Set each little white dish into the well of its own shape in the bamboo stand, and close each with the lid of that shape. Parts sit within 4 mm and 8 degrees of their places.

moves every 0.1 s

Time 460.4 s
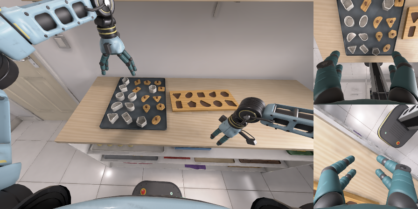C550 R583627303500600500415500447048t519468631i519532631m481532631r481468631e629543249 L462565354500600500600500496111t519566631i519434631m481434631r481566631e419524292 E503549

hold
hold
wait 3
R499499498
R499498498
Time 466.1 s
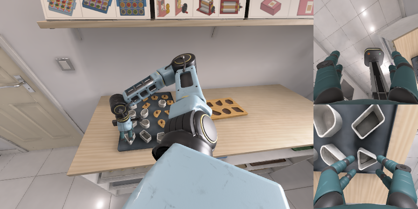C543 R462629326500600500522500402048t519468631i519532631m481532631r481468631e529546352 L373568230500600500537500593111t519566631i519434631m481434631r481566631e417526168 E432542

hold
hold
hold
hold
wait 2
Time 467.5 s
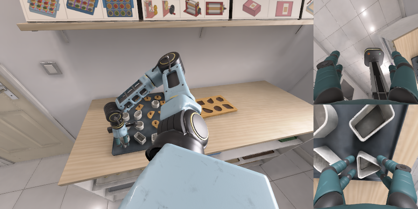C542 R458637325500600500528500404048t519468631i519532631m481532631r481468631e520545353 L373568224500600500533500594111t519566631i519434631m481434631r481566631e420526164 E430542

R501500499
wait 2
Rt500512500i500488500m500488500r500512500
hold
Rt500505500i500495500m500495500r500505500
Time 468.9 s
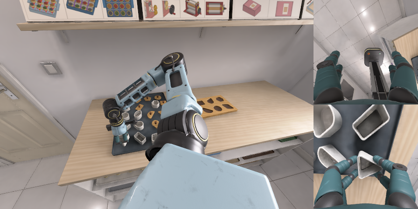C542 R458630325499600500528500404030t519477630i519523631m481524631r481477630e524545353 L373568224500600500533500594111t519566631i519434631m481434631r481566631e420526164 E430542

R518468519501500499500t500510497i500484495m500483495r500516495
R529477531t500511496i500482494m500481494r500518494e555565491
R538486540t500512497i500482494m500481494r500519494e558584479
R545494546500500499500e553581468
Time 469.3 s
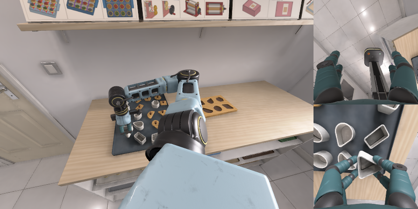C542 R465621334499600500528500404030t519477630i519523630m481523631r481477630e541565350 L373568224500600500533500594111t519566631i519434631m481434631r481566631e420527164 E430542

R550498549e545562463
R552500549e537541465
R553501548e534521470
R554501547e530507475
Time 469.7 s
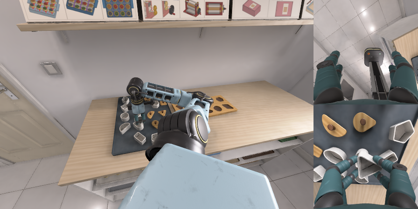C542 R481621351498600499528499404029t519477631i519523631m481523631r481477630e556583338 L373568224500600500533500594111t519566631i519434631m481434631r481566631e420527164 E430542

R555500547e528502477
R555499546
R555499545
R556499544
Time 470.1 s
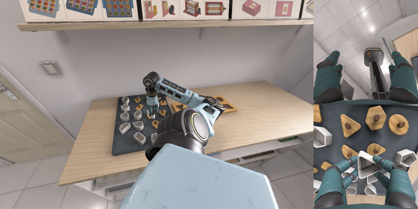C542 R499621367499600499528499404029t519477631i519523631m481523631r481477630e564584330 L373568224500600500533500594111t519566631i519434631m481434631r481566631e419527164 E430542

R557499543502499499500
R557499542
R558499541e506499494
R559499540
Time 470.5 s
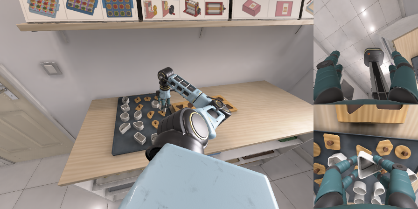C542 R515621380499600499529500404029t519477631i519523631m481523631r481477630e567584326 L373568224500600500533500594111t519566631i519434631m481434631r481566631e419527164 E430542

R560499539
R558500536
R554500533
R545501526
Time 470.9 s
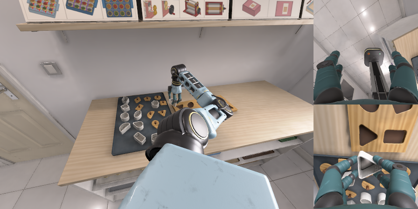C542 R536621395499600499529500404030t519477631i519523631m481523631r481477630e568582327 L373568224500600500533500594111t519566631i519434631m481434631r481566631e419527164 E430542

R533502519
R521502511
hold
R505499501
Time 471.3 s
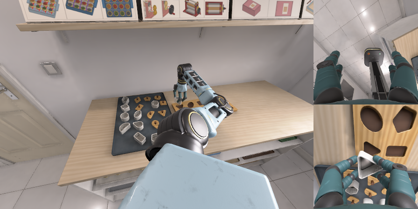C542 R545622400499600500529500404030t519477631i519523631m481524631r481477630e568580328 L373568224500600500533500594111t519566631i519434631m481434631r481566631e419527164 E430542

Rt500507498i500488497m500487496r500512497
hold
hold
R506505497
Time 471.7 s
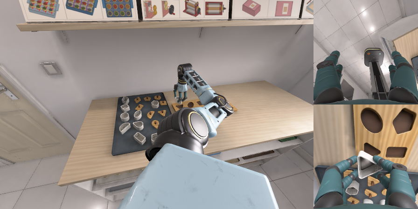C542 R545622400500600500529500404030t519477631i519523631m481524631r481477631e568580328 L373568224500600500533500594111t519566631i519434631m481434631r481566631e419527164 E430542

R511511495499501500500
R512519494499502500500
R510523494
R506521495
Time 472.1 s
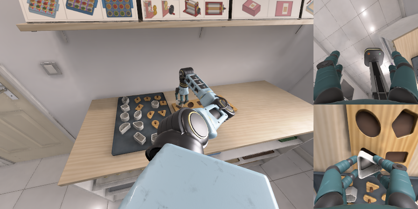C542 R549629399500600499528499404030t519477631i519523631m481524631r481477631e569582326 L373568224500600500533500594111t519566631i519434631m481434631r481566631e419527164 E430542

R504516497t500509497i500485495m500485495r500515495
R502512498t500511497i500483495m500483495r500517495
R501509499t500508497i500487496m500487496r500513496
R500508499t500508498
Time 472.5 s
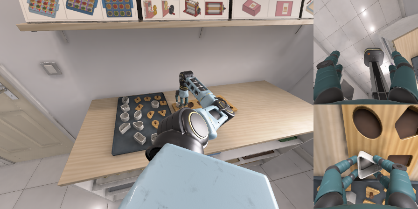C542 R549633398500600499528499404030t519477630i519523631m481524631r481477631e569583325 L373568224500600500533500594111t519566631i519434631m481434631r481566631e419527164 E430542

R500507499
R501506499t500509498i500485496m500484496r500514496
Rt500508498i500488496m500486496r500512496
R501500499
Rt500509498i500485496m500484496r500514496
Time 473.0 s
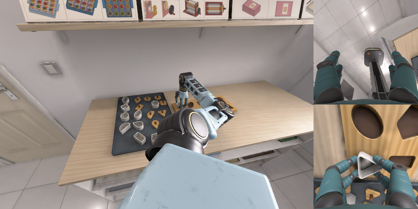C542 R549635398500600499527499404030t519477630i519523631m481524631r481477631e569584325 L373568224500600500533500594111t519566631i519434631m481434631r481566631e419527165 E430542

Rt500508498i500487496m500486496r500512496
Rr500512497
Rt500504499i500494498m500493498r500506498
Rt500501500i500500499m500500499r500501500
Rt500498500i500502500m500502500r500498500
Rt500496500i500504500m500504500r500496500
R501500499t500490500i500509500m500509500r500490500
Rt500490500i500511500m500511500r500490500
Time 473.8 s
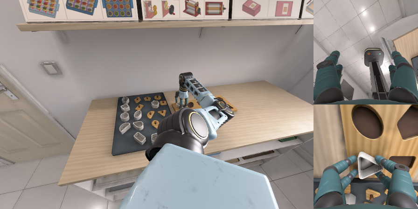C542 R549635398500600499527499404043t519470631i519530630m481530631r481471631e569584325 L373568224500600500533500594111t519566631i519434631m481434631r481566631e419527164 E430542

Rt500493500i500510500m500510500r500493500
Ri500504500m500504500
Rm500500501
Ri500499500m500498500
R500495499
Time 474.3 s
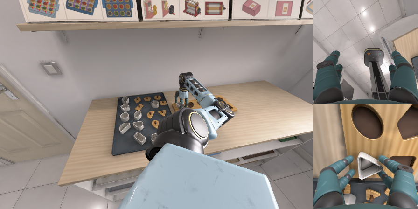C542 R549635398500600499527499404054t519466631i519536630m481535631r481466631e569584325 L373568224500600500533500594111t519566631i519434631m481434631r481566631e419527164 E430542

R501487499i500499501m500499500
R498479498500499500500
R493474496500497500500
R480476492500493500500
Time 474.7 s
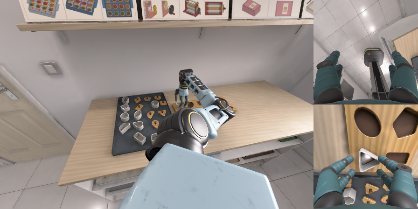C542 R548629398500600500529500404053t519465631i519535631m481535631r481466631e569582325 L373568224500600500533500594111t519566631i519434631m481434631r481566631e419527164 E430542

R463481488500487500500
R448488484500482500500
R440494482500479500500
R436497480500478500500
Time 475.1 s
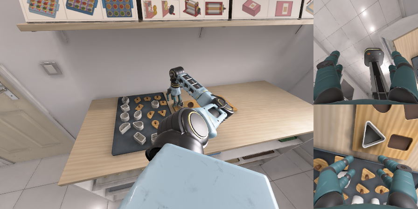C542 R531625393501600500548500412053t519465631i519535631m481535631r481466631e568581327 L373568224500600500533500594111t519566631i519434631m481434631r481566631e419527164 E430542

R434499480500477501500
R434499479499477501500
R434499479499477501500
R434499479499477501500
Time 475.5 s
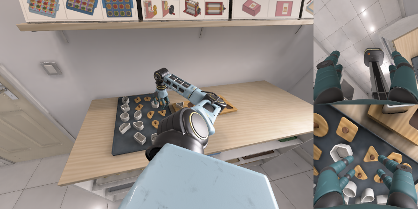C542 R508625386501600500570499428053t519465631i519535631m481535631r481466631e563580333 L373568224500600500533500594111t519566631i519434631m481434631r481566631e419527164 E430542

R435500479500477501500
R434501480500477502500
R435502479500477502500
R437504480500478501500
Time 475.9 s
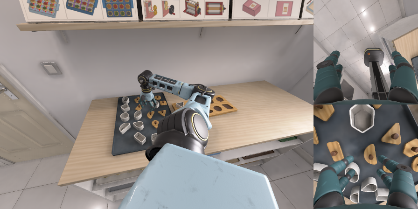C542 R486626380501600500586499450053t519465631i519535631m481535631r481466631e554575342 L373568224500600500533500594111t519566631i519434631m481434631r481566631e420527164 E430542

R442506482500480501500
R453507485500483501500
R467507489500488502500
R481505493500493502500
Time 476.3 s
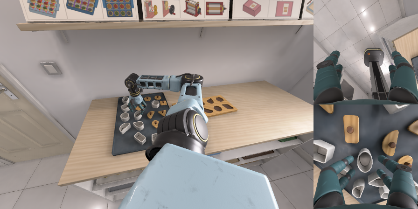C542 R472628375502600500594499466053t519465631i519535631m481535631r481466631e543564349 L373568224500600500533500594111t519566631i519434631m481434631r481566631e420527164 E430542

hold
hold
hold
hold
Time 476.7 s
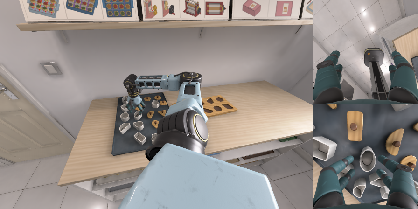C542 R470629375500600500595500468053t519465631i519535631m481535631r481466631e541563350 L373568224500600500533500594111t519566631i519434631m481434631r481566631e420527164 E430542

R503504498500501500500
R505509497500502500500
R505515497
R503517498
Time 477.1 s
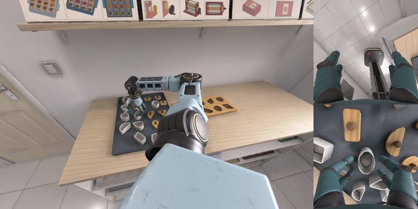C542 R471632374500600500594500467053t519465631i519535631m481535631r481466631e542563350 L373568224500600500533500594111t519566631i519434631m481434631r481566631e420527164 E430542

R502516498
R501512499
hold
hold
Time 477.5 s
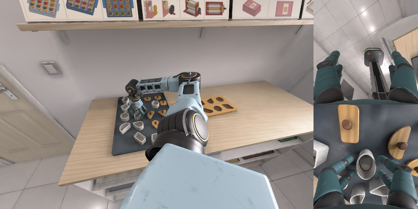C542 R471637374500600500594500466053t519465631i519535631m481535631r481466631e541563350 L373568224500600500533500594111t519566631i519434631m481434631r481566631e420527164 E430542

hold
R501499498
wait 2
Rt500512501i500488500m500488500r500512501
hold
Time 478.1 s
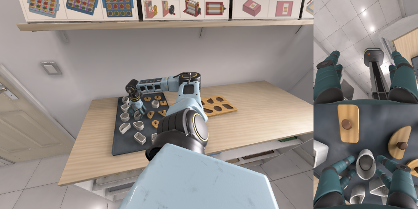C542 R471637374500600500594500466043t519471631i519530632m481530631r481471631e541563350 L373568224500600500533500594111t519566631i519434631m481434631r481566631e420527164 E430542

R501499499t500512500i500488500m500488500r500512500
Rt500503499i500493499m500494499r500506499
Rt500507497i500487496m500487496r500512496
Rt500512496i500480493m500480493r500520493
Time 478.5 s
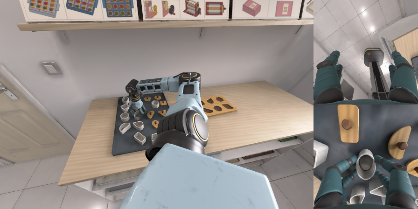C542 R471637374500600500594500466033t519476631i519525631m481525631r481475631e541563350 L373568224500600500533500594111t519566631i519434631m481434631r481566631e420527164 E430542

R501494499t500513496i500480493m500480493r500520493
R501486499
R502476498r500520493
R503468498
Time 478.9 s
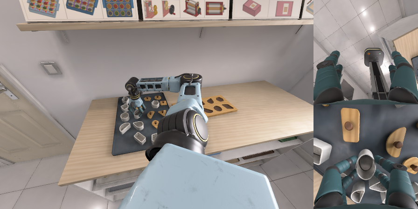C542 R471632374500600500594500466032t519476631i519524631m481525631r481475631e543564349 L373568224500600500533500594111t519566631i519434631m481434631r481566631e420527164 E430542

R512466501
R526470506500501500500
R543478510e527526482
R556487514500502500500
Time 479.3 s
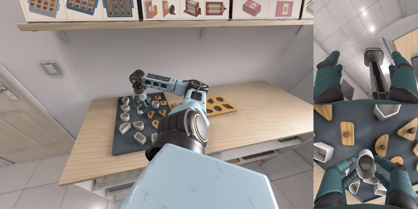C542 R480623377499600500594501466032t519476631i519524631m481525631r481475631e549571346 L373568224500600500533500594111t519566631i519434631m481434631r481566631e420527164 E430542

R565493516500502499500
R568497516500502499500
R568499516500502498500
R568500517500502498500
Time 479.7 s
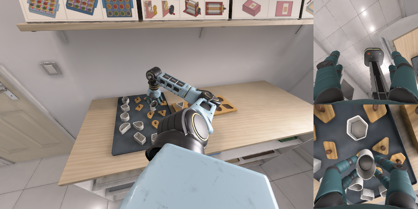C542 R502622383499600500593501463032t519476631i519524631m481525631r481475631e560580336 L373568224500600500533500594111t519566631i519434631m481434631r481566631e419527164 E430542

R568500517500502498500
R569500517501502499500
R569500516501503499500
R569500516
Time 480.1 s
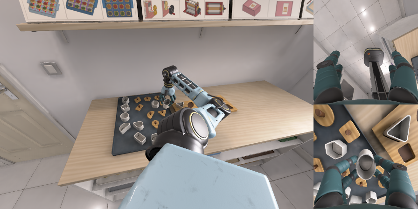C542 R524622389499600500592501461032t519476631i519524631m481525631r481475631e567583328 L373568224500600500533500594111t519566631i519434631m481434631r481566631e419527164 E430542

R568499516500502499500
R568499517500502499500
R568499517
R568499517501502499500e504495499
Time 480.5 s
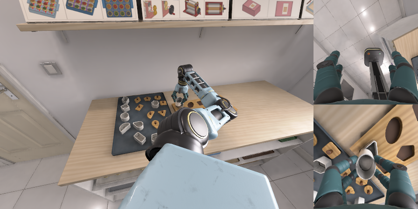C542 R547622395499600499591501459032t519476631i519524631m481525631r481475631e571581324 L373568224500600500533500594111t519566631i519434631m481434631r481566631e419527164 E430542

R566500516501502499500e500498501
R561501515501502499500
R550502511501502498500
R536503508
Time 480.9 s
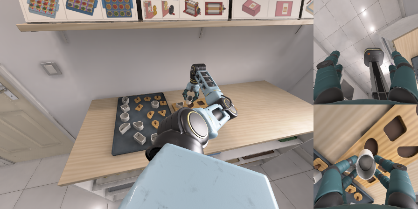C542 R566623401499600500590501456032t519476631i519524631m481525631r481475631e570580325 L373568224500600500533500594111t519566631i519434631m481434631r481566631e419527164 E430542

R522502504
R512501502
R505500500
hold
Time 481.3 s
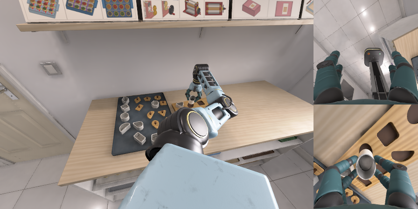C542 R570623402500600500590500456032t519476631i519524631m481525631r481475631e570579326 L373568224500600500533500594111t519566631i519434631m481434631r481566631e419527164 E430542

hold
R502504501
R502510503499499499500e493505506
R502517504e490509508
R501520504e490510506
